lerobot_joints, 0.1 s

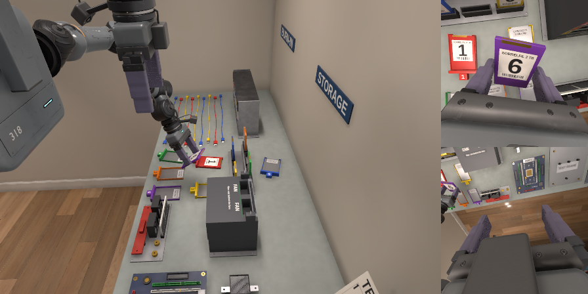R joints 167 13 -135 114 -39 60 -172, 381 -88 599, 0 0 -100, 0 -100 0, 94. L joints 45 79 -86 123 -30 -32 -86, 380 318 148, 41 -14 -90, -31 -95 1, 69. Torso joints 683. Base. Camera 511 -560 806, -1 82 -58, 100 -1 -4
{"right_j1.pos": 167.4, "right_j2.pos": 13.4, "right_j3.pos": -135.3, "right_j4.pos": 114.0, "right_j5.pos": -39.4, "right_j6.pos": 60.3, "right_j7.pos": -172.2, "right_grip.pos": 100, "left_j1.pos": 45.4, "left_j2.pos": 78.6, "left_j3.pos": -85.5, "left_j4.pos": 123.2, "left_j5.pos": -30.3, "left_j6.pos": -31.9, "left_j7.pos": -86.0, "left_grip.pos": 73, "t1.pos": 683.1, "forward.pos": 0.0, "left.pos": 0.0, "turn_left.pos": 0.0}

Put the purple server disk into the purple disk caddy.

{"right_j1.pos": 167.4, "right_j2.pos": 13.4, "right_j3.pos": -135.3, "right_j4.pos": 114.0, "right_j5.pos": -39.4, "right_j6.pos": 60.3, "right_j7.pos": -172.2, "right_grip.pos": 100, "left_j1.pos": 54.6, "left_j2.pos": 68.8, "left_j3.pos": -91.7, "left_j4.pos": 123.4, "left_j5.pos": -56.8, "left_j6.pos": -33.6, "left_j7.pos": -57.2, "left_grip.pos": 61, "t1.pos": 683.0, "forward.pos": 0.0, "left.pos": 0.0, "turn_left.pos": 0.0}
